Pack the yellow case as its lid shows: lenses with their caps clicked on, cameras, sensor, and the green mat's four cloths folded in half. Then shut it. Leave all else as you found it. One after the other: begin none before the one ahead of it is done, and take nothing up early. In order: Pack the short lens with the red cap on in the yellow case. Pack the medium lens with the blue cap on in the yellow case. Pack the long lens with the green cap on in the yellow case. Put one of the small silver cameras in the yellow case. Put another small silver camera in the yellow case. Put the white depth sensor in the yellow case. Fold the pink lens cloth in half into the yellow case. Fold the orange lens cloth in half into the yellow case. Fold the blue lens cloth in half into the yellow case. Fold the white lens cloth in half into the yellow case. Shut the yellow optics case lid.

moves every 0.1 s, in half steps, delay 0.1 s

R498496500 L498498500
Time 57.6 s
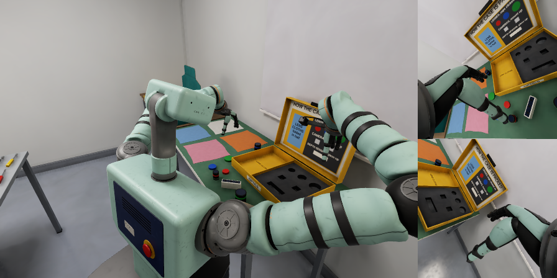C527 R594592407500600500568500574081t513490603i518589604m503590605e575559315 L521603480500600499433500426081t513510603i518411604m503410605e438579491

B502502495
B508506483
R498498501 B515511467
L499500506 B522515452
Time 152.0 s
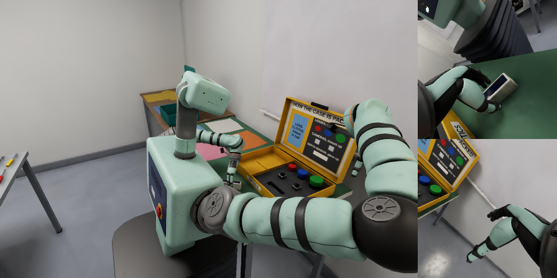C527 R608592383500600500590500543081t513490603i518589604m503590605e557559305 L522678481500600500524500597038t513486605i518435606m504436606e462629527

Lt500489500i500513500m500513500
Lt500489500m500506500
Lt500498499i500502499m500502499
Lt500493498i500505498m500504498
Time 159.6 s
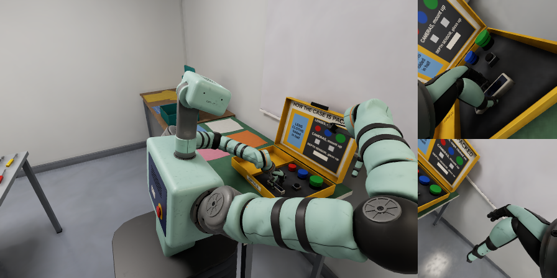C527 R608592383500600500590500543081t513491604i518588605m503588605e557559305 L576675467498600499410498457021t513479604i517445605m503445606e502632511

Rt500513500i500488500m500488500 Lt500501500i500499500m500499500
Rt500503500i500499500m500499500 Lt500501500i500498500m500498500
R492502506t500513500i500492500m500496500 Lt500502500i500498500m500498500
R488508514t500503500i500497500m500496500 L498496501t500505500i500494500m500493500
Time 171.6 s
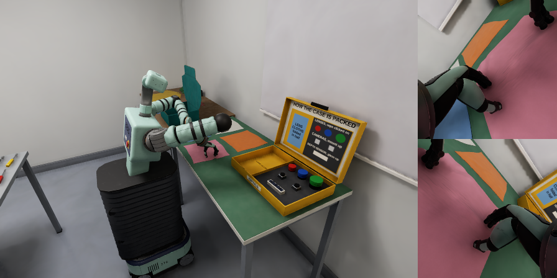C527 R496684558500600501593500536042t512512604i518567605m503565605e512602499 L481684599501600500407501464042t512490605i518437606m503433605e430623657

Rt500505500i500495500m500495500 Li500507500m500506500
R497502497i500494500m500495500 Lt500495500i500503500m500506500
Rt500505500m500495500 Lt500495500i500502499m500506500
Rt500505500i500493500m500495500 Lt500495500i500502499m500506500
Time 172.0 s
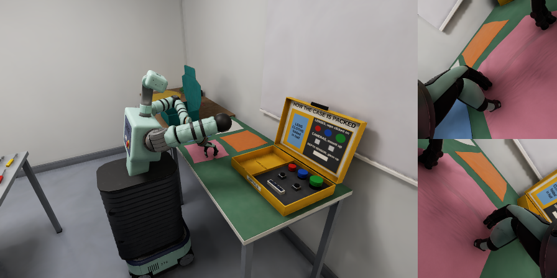C527 R496684558500600501593499536037t512514605i518564606m503562605e512602499 L481684599501600500407501464034t513486605i518439606m504439606e430622657

Rt500505500i500493500m500499500 Lt500494500m500506500
Rt500505500i500492500 Lt500494500m500506500
Rt500506499i500496499 Lt500493500m500501500
Rt500506500 Lt500493499m500501499
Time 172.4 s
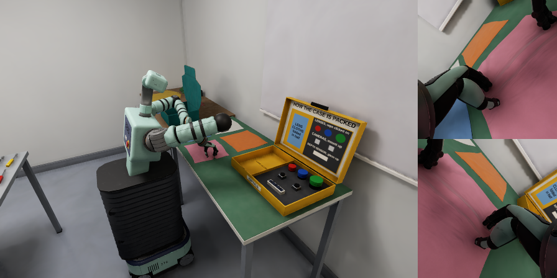C527 R496684558501600501593499536031t512518605i518561606m503561606e512602499 L481684599501600500407501464027t513481605i518440605m503443606e430622657

Rt500505500i500497499 Lt500493499
Rt500504500 Lt500493499
Rt500505500 Lt500495498i500504499m500502499
Lt501491498i500507499m500503499
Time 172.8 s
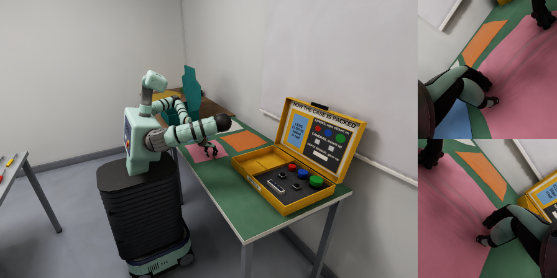C527 R496684558500600501593499536025t513523605i518560606m503562606e512602499 L480684599500600500407500464023t512478605i518440605m503443605e430622657

Rt500506500 Lt501489497i500507499m500504499
Rt500507500
Rt500504499i500497500 Lt501492498i500503499
Rt501509497i500494499m500496499 Lt500494499m500502500
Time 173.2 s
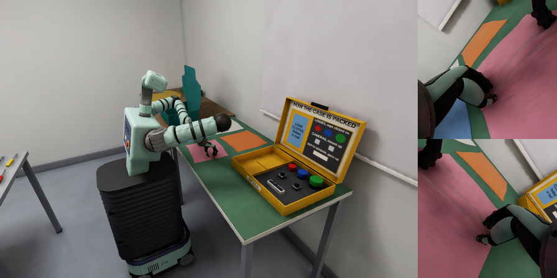C527 R496684558500600500593500536023t512524606i518560606m503561606e512602499 L480685599500600500407500464012t513471603i518446605m503447604e430623657

Rt501513496i500491498m500495499
Rt501514496i500491498m500495499 Li500502500m500502500
Lt500497499m500502500
Lt500497499i500502500m500502500
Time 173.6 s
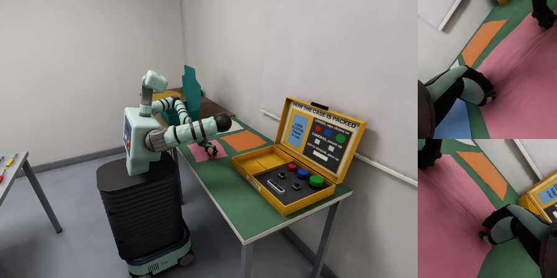C527 R496684558500600501593500536009t513534603i518555605m504557605e512602499 L481685599500600500407500464006t514467602i518449604m503448604e430623657

Lm500502500
Lt499498500i500502500
Ri499494499 Lt499498500m500502500
hold
Rm500498500 Lt499497499i500502499m500502499
Li500503499m500502499
Rt501504499
Lm500501500
hold
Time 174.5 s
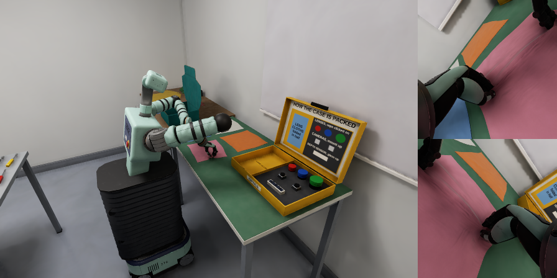C527 R496684558500600501593499536005t513537602i518553605m504555605e512602499 L481685599500600500407500464000t514464602i518451604m503452604e430623657

Ri500494499
hold
Rt500504499m500499500
hold
Rm500499499
Ri500494498m500498499
Rt500504499
Rm500499500
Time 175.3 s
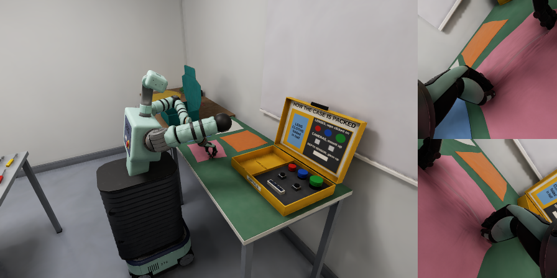C527 R496684558500600501593500536002t513538602i518552605m504553604e512602499 L481685599500600500407500464000t514464602i518451604m503452604e430623657

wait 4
R500498498 L498498500
R500496498 L498494500
R500490500i499495499 L498488500
R498482500m500499500 L499482498
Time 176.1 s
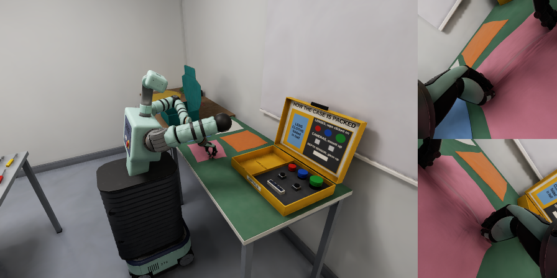C527 R496684558500600500593500536001t513538603i518550605m504553604e512601498 L481684599500600500407500464000t514464602i518451604m503452604e429622658

R498476500 L499476498
R499470498t500505498i500495499 L499470498
R499464498m500499500 L498464500
R498460500 L498458500
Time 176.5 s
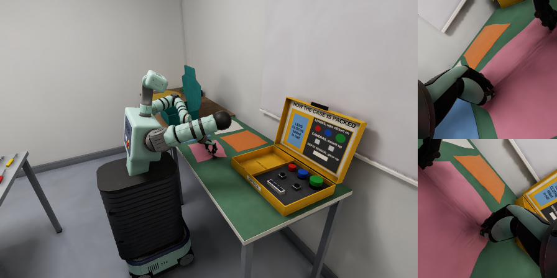C527 R496678558500600501593500536001t513538603i518550605m504552604e511597496 L481678599500600500407500464000t514464602i518451604m503452604e429618658

R498458500m500498500 L498458500
R498458500 L499456498
R498456500i499495498 L499456498
R498456500t501506498 L498456500
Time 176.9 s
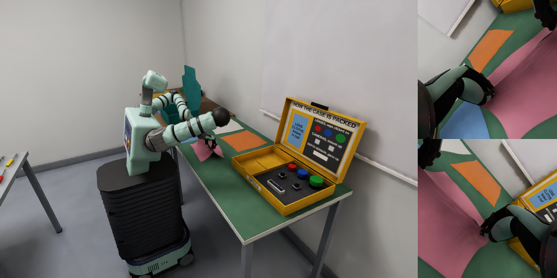C527 R496670558500600500593500536000t513538603i518550605m504552605e510593494 L481670599500600500407500464000t514464602i518451604m503452604e428613658

R499456498 L498456500
R498456500 L499456498
R498458500 L499458498
R498460500498500500500 L498458500
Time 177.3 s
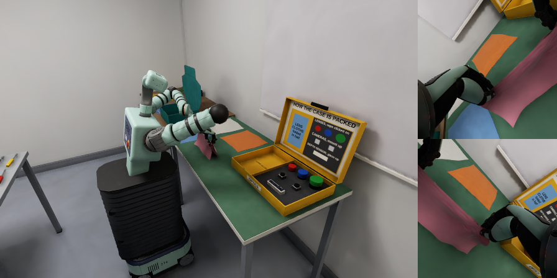C527 R496660558500600500593500536000t513538603i517550605m504552605e507586490 L481660599500600500407500464000t514464602i518451604m503452604e427604658

R499464498i500494498 L498462500
R499468498 L498468500
R498474500 L499474498
R498478500 L499480498
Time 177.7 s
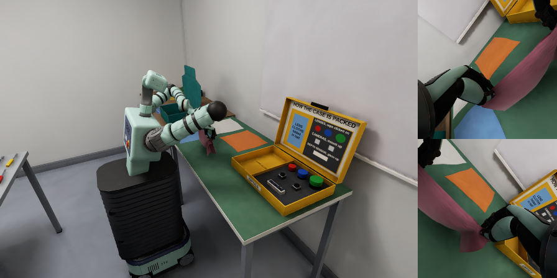C527 R496654558500600500593500536000t513538603i518550605m504552605e505583488 L481654599500600500406500465000t514464602i518451604m503452604e425601657

R498484500 L498486500
R500490500 L500490500
hold
L498496500
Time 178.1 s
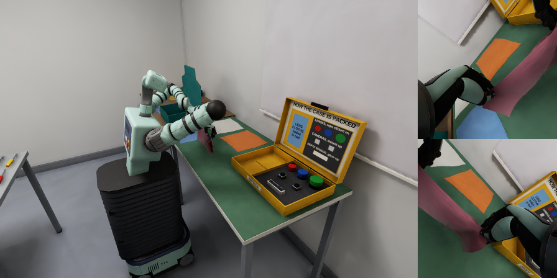C527 R496651558500600500593500536000t513538603i518550605m504552605e505581487 L481651599500600500407500465000t514464602i518451604m503452604e425599657

hold
hold
hold
hold
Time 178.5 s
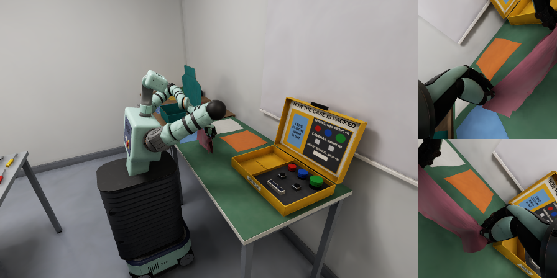C527 R496651558500600500593500536000t513538603i518550605m504552605e505581487 L481651599500600500407500465000t514464602i518451604m503452604e425599657

hold
hold
hold
hold
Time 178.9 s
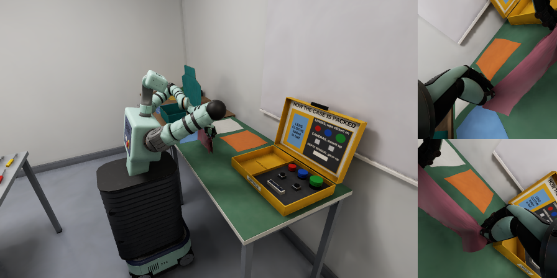C527 R496651558500600500593500536000t513538603i518550605m504552605e505581487 L481651599500600500407500465000t514464602i518451604m503452604e425599657

hold
hold
hold
hold
